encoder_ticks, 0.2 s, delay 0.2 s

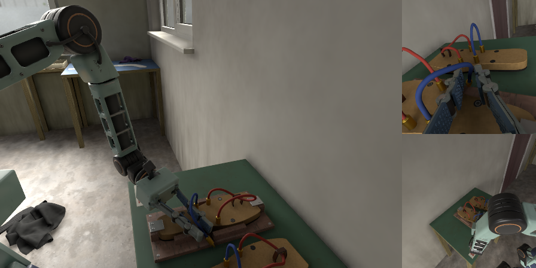R joints -55 66 -5 108 -81 73 -6, 489 127 810, 70 -68 -23, -69 -72 0, 21. Torso joints 328. Base. Camera 478 -281 1251, 3 90 -44, 100 -4 0
1424,2800,1991,3282,1123,2878,1975,21,328,0,0,2048

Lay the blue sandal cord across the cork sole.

1426,2801,1988,3283,1118,2874,1977,0,328,0,0,2048
